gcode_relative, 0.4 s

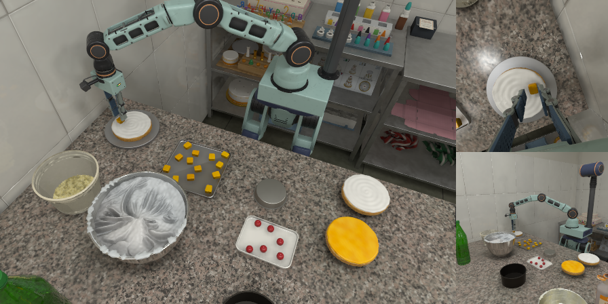R 410 -548 952, -1 0 -100, -19 -98 0, 29. Base. Camera 1096 137 1784, -61 -22 -76, -37 93 3

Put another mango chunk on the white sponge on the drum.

G91 G1 X2.3 Y64.6 Z20.8 A-0.2 B-0.2 C4.6 S29.4
